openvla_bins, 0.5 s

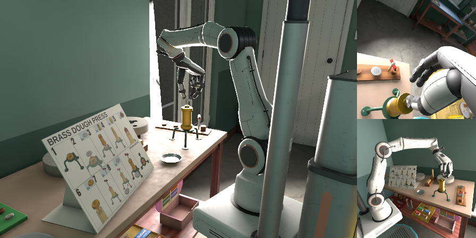R 52 -121 1407, -2 96 29, 83 -15 54, 33, tips 21 39 177, 34 93 178, 9 93 178, -14 57 93, -30 56 84. Base. Camera 548, 2 -95 -30

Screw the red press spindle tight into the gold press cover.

138 121 148 130 58 106 51 128 129 128 128 128 128 128 128 128 127 128 128 128 128 129 128 128 128
